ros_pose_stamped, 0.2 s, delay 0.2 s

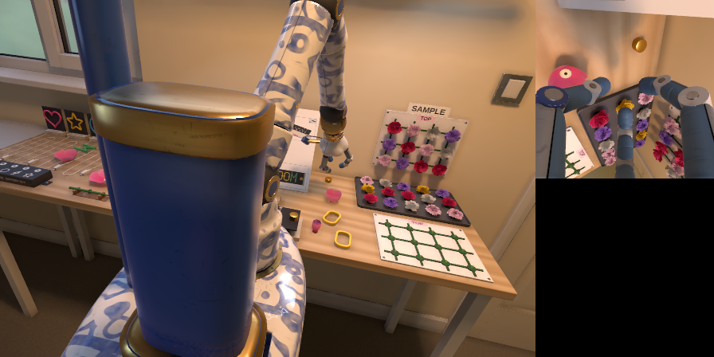R 569 -178 121, 48 -16 -86, 70 -52 49, 36, tips 0 -26 146, 22 13 146, -22 13 146. Base. Camera -383 -109 550, 86 14 -48, 21 -97 8
pose: {position: {x: 0.5693, y: -0.1778, z: 0.1213}, orientation: {x: 0.852, y: 0.454, z: 0.180, w: 0.191}}
gripper: {position: 0.0356}
thumb: {thumb_x: 0.0000, thumb_y: -0.0260, thumb_z: 0.1464}
index: {index_x: 0.0223, index_y: 0.0127, index_z: 0.1461}
middle: {middle_x: -0.0220, middle_y: 0.0134, middle_z: 0.1461}
base: {forward: 0.0000, left: 0.0000, turn_left: 0.000}

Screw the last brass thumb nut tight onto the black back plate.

pose: {position: {x: 0.5960, y: -0.1806, z: 0.1197}, orientation: {x: 0.644, y: 0.729, z: 0.091, w: 0.214}}
gripper: {position: 0.0359}
thumb: {thumb_x: 0.0000, thumb_y: -0.0255, thumb_z: 0.1464}
index: {index_x: 0.0222, index_y: 0.0127, index_z: 0.1462}
middle: {middle_x: -0.0221, middle_y: 0.0134, middle_z: 0.1461}
